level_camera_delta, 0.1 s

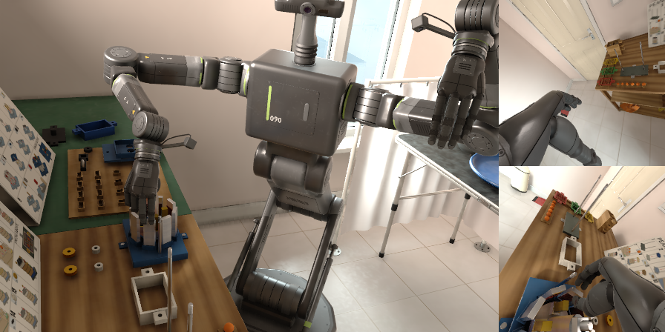R -190 696 998, -1 100 -2, 0 -2 -100, 17, tips 15 31 125, 24 62 125, 7 63 125, -10 40 65, -22 39 59. L 388 338 839, 0 100 0, 40 0 91, 96, tips 15 12 123, 21 -106 124, 4 -106 125, -13 -107 122, -28 -104 102. Base. Camera 816, 4 47 88, 100 -8 0

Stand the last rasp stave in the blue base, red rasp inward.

R498459502500500500501t500500499i500501500m500501500r500500500l501500499 L500500501 B500500500
